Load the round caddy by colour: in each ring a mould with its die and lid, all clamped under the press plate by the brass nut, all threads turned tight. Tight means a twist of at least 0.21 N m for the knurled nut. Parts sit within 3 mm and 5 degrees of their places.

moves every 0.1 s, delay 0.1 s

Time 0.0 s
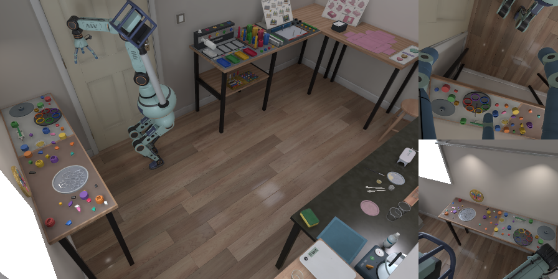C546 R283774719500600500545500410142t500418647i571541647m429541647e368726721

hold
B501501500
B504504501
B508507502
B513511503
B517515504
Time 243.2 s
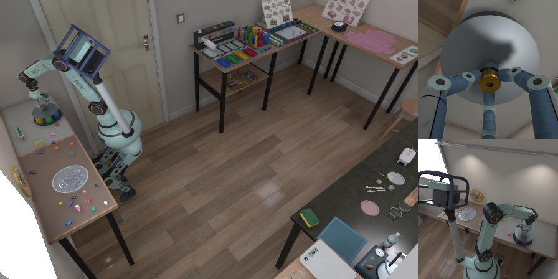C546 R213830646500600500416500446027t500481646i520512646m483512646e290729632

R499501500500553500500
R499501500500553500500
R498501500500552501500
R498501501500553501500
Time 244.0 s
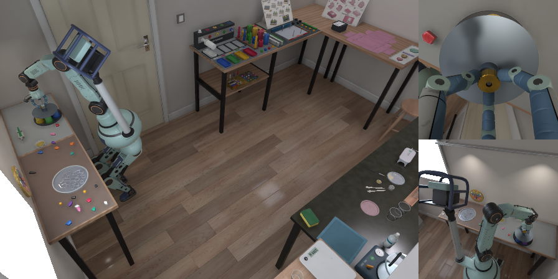C546 R213830646500600500446501584027t500480646i520512645m482511646e290729632

R499501502500552500500
R499501502501553500500
R499501502501553500500
R499501502501553500500
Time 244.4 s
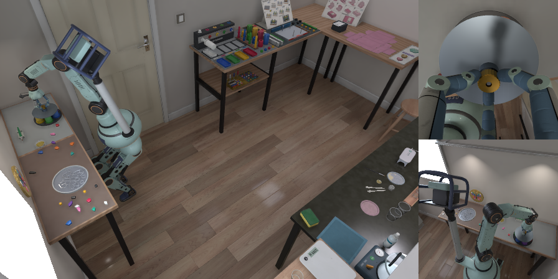C546 R213830646501600500520500598027t500480646i520512645m482511646e289730632

R499501502500553500500
R500501502500553500500
R500501503501552500500
R500501502501551500500
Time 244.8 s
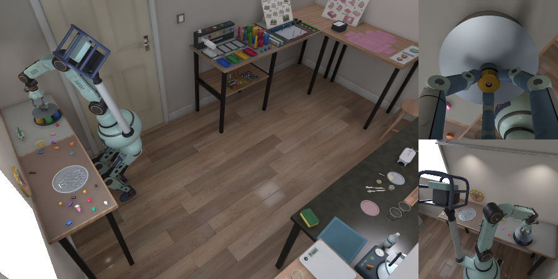C546 R213830646500600499584500555027t500480646i519512645m482511646e289730632

R500501502500543500500
R501501502500532500500t500512495m516494493
R501501502501517500500
hold
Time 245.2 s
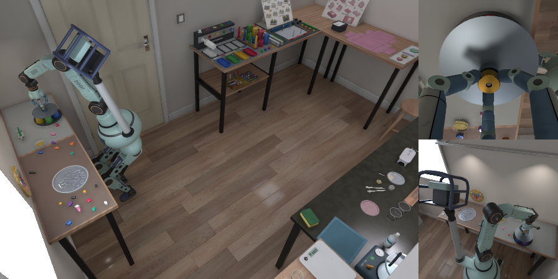C546 R213830646500600500600500502027t500480646i519512645m481511646e290730632

R501501502500501500500
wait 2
R500500500500500500500
hold
Ri484493493m518494492
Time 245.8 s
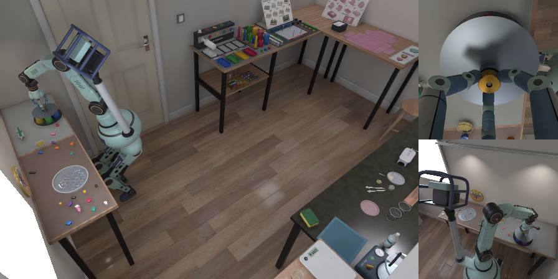C546 R213830646500600499600500499027t500481646i519513645m482511646e290729632

hold
R500500500
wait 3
Rm516494493
R501501501500497500500t500505498i492496497m508497497
R502502501500493499500t500499500i500500501m500500501
R502502501501486499500t500498500i502501500m498501500
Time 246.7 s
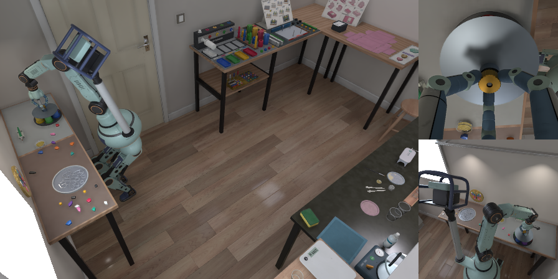C546 R213830646500600499600500501027t500481646i519513646m481511646e290729632

R501502501501478500500t500497500i504502500m497503500
R500501501500465500500
R500500500500454500500i501500500
R500500500500449500500i499499500
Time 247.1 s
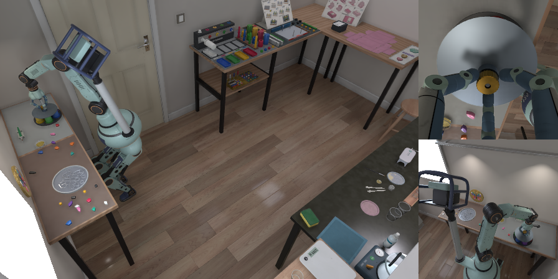C546 R213830646500600500594500534034t500476647i522514646m478513647e289730632

R501500500500448500500t500500499
R500500500500449500500i499500500
R500500500500448500500
R500500500500448500500
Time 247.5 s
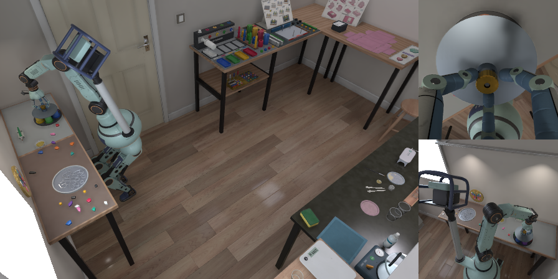C546 R213830646500600500543500590035t500475646i521514646m478514646e290730632

R500499500500448500500
R500500500500449500500
R500500500500448499500t500501500
R500500500500449499500
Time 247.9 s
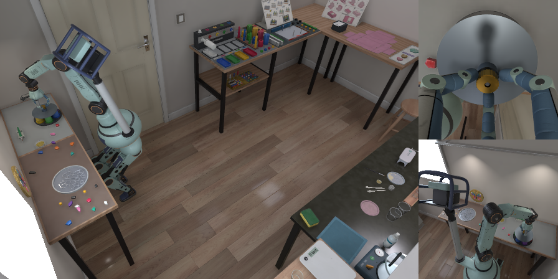C546 R213830646500600500468500595035t500475646i521514646m478514646e290729632

R500500500500448500500
R500500500500448500500
R500500500500449500500
R500500500500449500500
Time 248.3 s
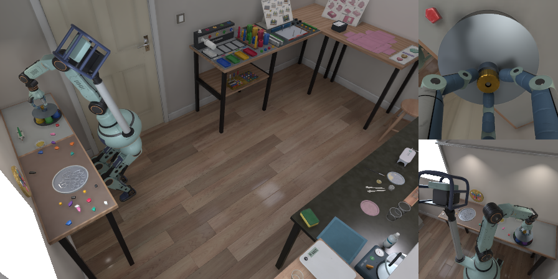C546 R213830646500600500411500545034t500476646i521514646m478514646e290730632

R500500500500449500500
R500500500500448500500t500498500
R500500500500447500500i501500501
R500500500500448500500t500498501i502500501
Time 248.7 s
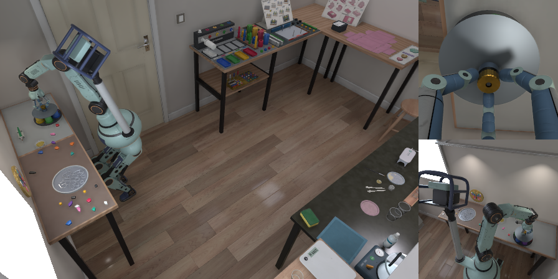C546 R213830646500600500405500470035t500476646i521514646m478514646e290729632

R500500500500448500500m499500500
R500500500500448500500t500499500
R500500500501448500500t500499500
R500500500501448500500
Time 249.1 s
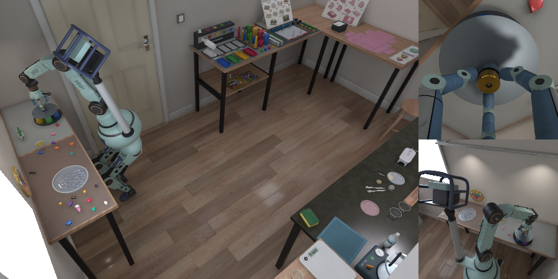C546 R213830646500600499454499411037t500474647i523514647m477514647e290730632

R500500500500449500500
R500500500500449500500
R500500500500449500500
R500500500500448500500
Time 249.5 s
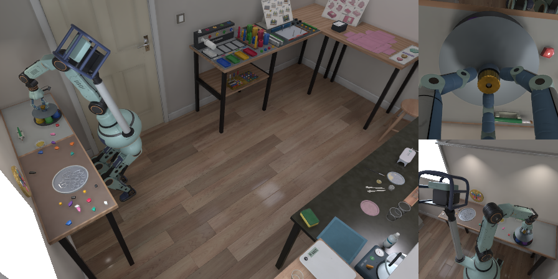C546 R213830646500600500529500404038t500473647i523514647m477514647e290730632

R500500500500450500500
R500500500500459500500
R500500500500469500500
R500500500500483500500
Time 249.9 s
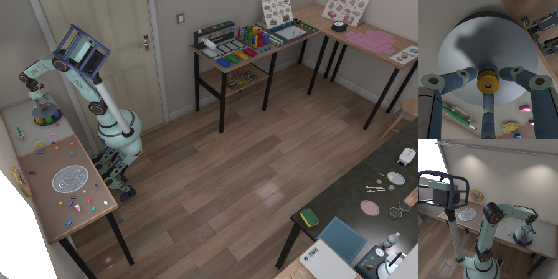C546 R213830646500600500585500447038t500473647i523514647m477514647e289730632

R500500500500494500500
hold
hold
R500500500500503500500t500505500i496497500m504497500
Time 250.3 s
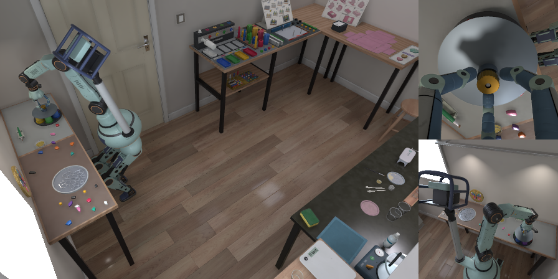C546 R213830646500600500592500461038t500473647i523514647m477514647e289730632

R500500500500507500500
R500500500500514500500t500505500i496497500m504497500
R500500500500522500500t500505500i495497500m500500499
R500500500500535500500t500501499i498499499m502499499
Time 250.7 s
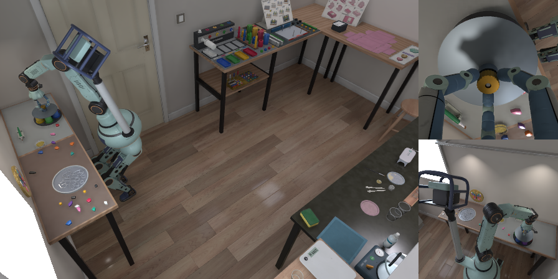C546 R213830646500600500587500451030t500477647i520511647m479512647e289730632

R500500500500546500500t500505497i492497496m508495496
R500500500500551500500t500509495i486494493m514492494
R500500500500552500500t500513495i482492491m517490492
R500500500500551500500
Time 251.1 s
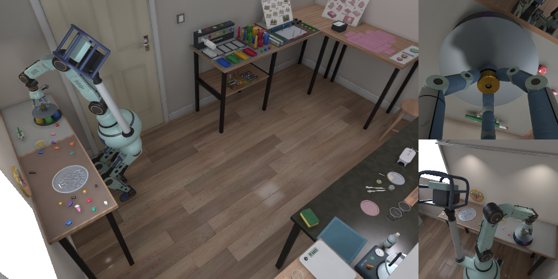C546 R213830646500600500541500409028t500479646i519510646m481511646e289730632

R500500500500552500500
R499500500500552500500t500511495i482493491
R499500500500552500500
R499500500500552500500
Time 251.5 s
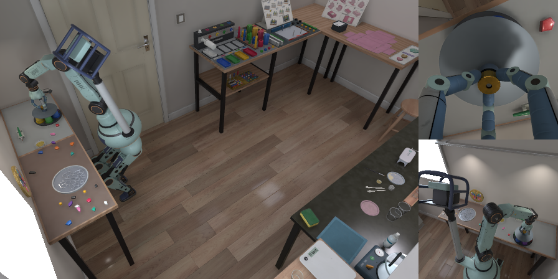C546 R213830646500600500466500406026t500480646i519510646m481511646e290730632

R499500500500552500500
R499500500500551500500
R499500501500552500500
R499500501500552500500i481494491m515491493
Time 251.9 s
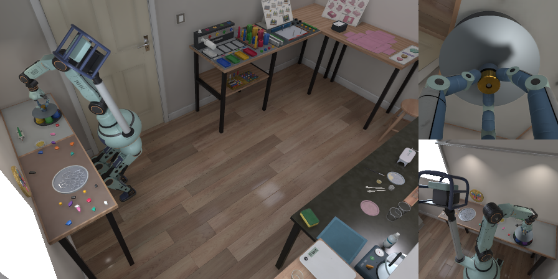C546 R213830646500600500410500457026t500480646i519510646m481511646e290730632

R499500501500552500500
R499500501500552500500
R499500501500552501500
R499500502500552501500
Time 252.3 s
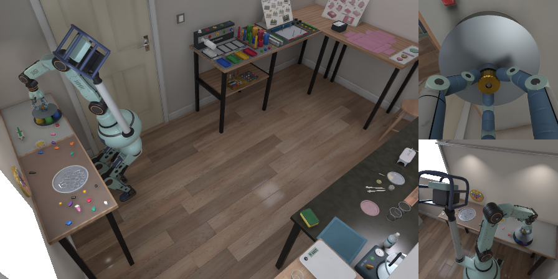C546 R213830646501600500406501533026t500480646i519510646m481511646e289730632

R500500502500552500500
R500500502500553500500i480495491
R500500502500551500500
R500500502500551500500
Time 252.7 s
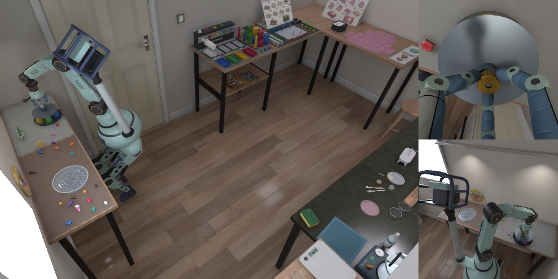C546 R213830646500600500457500590026t500479646i519509646m481510646e289730632

R500500502500552500500
R501500502500553500500
R501500501500552500500
R501500501500552500500
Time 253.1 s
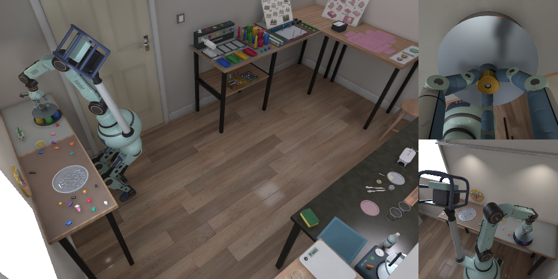C546 R213830646500600500532500595026t500479646i518510646m480510646e289730632

R501500501500552500500
R501500501500552500500
R501500501500550500500
R501500500500541500500i482495491m517493492
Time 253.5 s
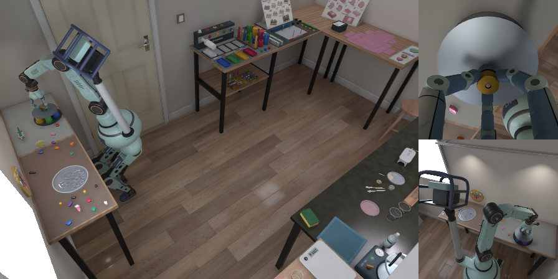C546 R213830646500600499590500544026t500479646i518510646m480510646e289730632

R501500500501531499500
R501500500501518499500
hold
hold
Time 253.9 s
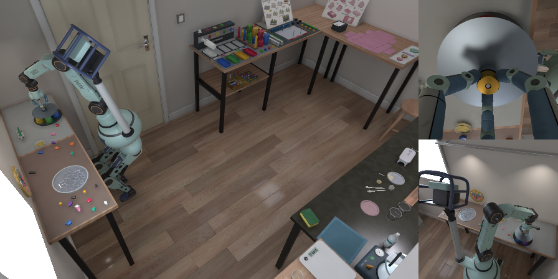C546 R213831646500600500600500499026t500479646i518510646m480510646e289730632

R500500500500497500500t500509496i486496494m513495494
R500500500500492500500t500503499i495499498m505498498
R501500500500486500500t500499500i501500500m499500500
R501500500500478500500t500497500i503501500m498502500
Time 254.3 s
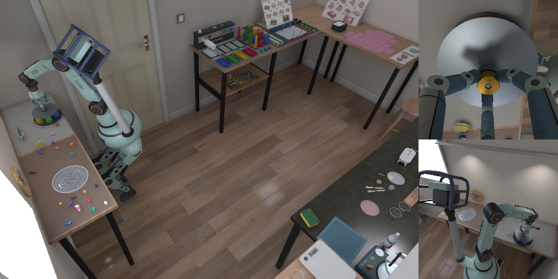C546 R213831646500600500600500503027t500479646i518511646m479510646e289730632

R500500500500465500500t500496500i504501500m498503500
R500500500500454500500i503501500
R500500500500449500500m499501500
R500500500500448500500i501501500
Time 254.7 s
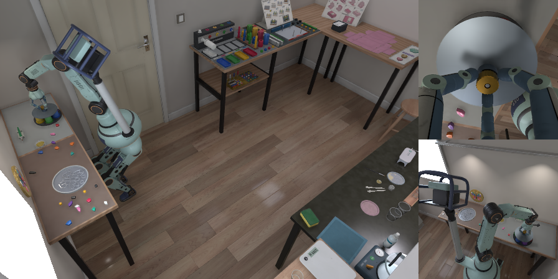C546 R213830646500600500587500550034t500475646i521512646m477512646e289730632

R500500500500448500500t500499500i501501500m500501500
R500500500500448500500i501501500
R500500500500448500500
R500500500500449500500t500499500
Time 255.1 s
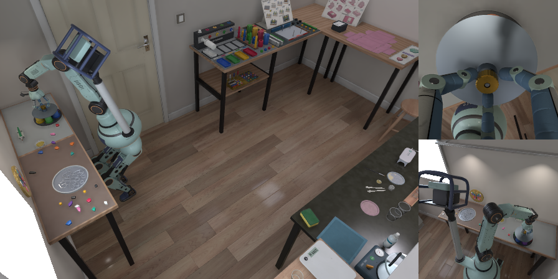C546 R213830646500600500526500597037t500474646i522513646m477513646e289730632

R500500500500448500500
R500500500500447500500
R500500500500448500500
R500500500500448499500
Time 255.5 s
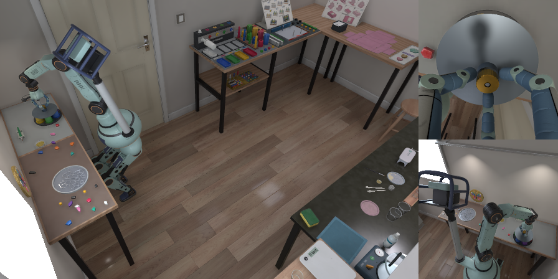C546 R213831646500600500450500587037t500473646i523513646m477513647e289730632

R500500500500449499500
R500500500500449500500
R500500500500448500500
R500500500500448500500
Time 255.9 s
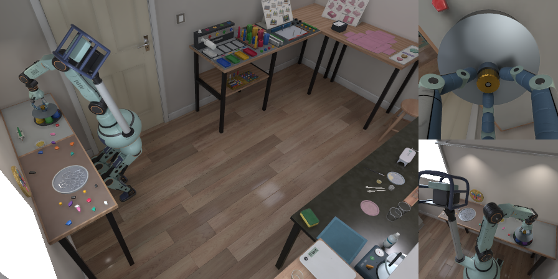C546 R213830646500600500404500527038t500473646i523513646m477513647e289730632

R500500500500447500500
R500500500500448500500
R500500500500449500500
R500500500500449500500
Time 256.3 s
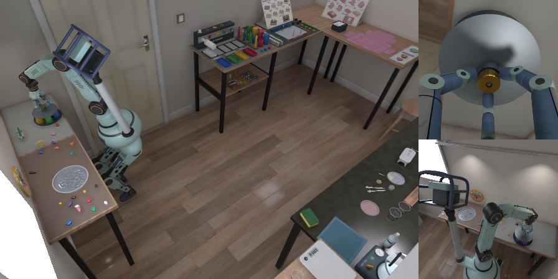C546 R213830646500600500413500451038t500473646i523513646m477513647e289730632

R500500500500448500500
R500500500500448500500
R500500500500448500500
R500500500501448500500
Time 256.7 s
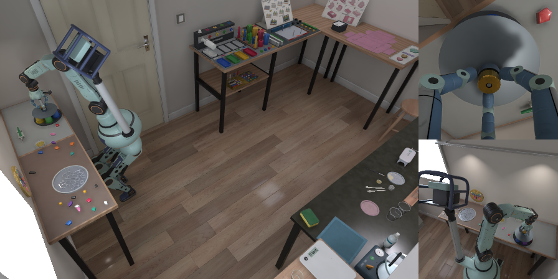C546 R213830646500600499472499404038t500473646i523513646m477513647e289730632

R500500500501448500500
R500500500500448500500
R500500500500449500500
R500500500500450500500
